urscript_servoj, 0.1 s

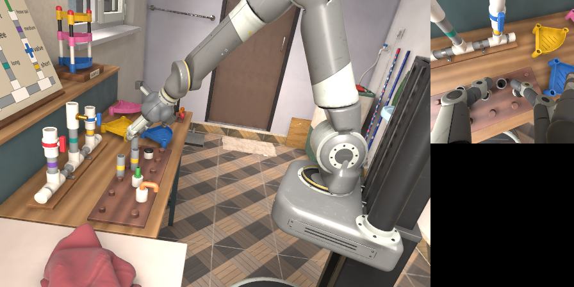R joints -16 19 -17 121 31 7 57, 663 2 116, 57 -2 -82, 2 -100 4, 36, tips 0 -32 176, 30 125 157, 0 28 178, -30 125 157. Torso joints 646. Base. Camera 122 792 544, 29 -86 -42, -91 -38 15
servoj([-0.2822, 0.3342, -0.2987, 2.1160, 0.5372, 0.1293, 0.9930])
rq_move(194)
set_thumb([0.000, -0.032, 0.176])
set_index([0.030, 0.125, 0.157])
set_middle([0.000, 0.028, 0.178])
set_ring([-0.030, 0.125, 0.157])
set_torso([0.646])
set_base([0.000, 0.000, 0.0000])

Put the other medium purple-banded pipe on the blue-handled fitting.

servoj([-0.2232, 0.3525, -0.2323, 2.1230, 0.5685, 0.0889, 0.9766])
rq_move(211)
set_thumb([0.000, -0.027, 0.176])
set_index([0.030, 0.125, 0.156])
set_middle([0.000, 0.022, 0.178])
set_ring([-0.030, 0.125, 0.156])
set_base([0.000, 0.000, -0.0002])
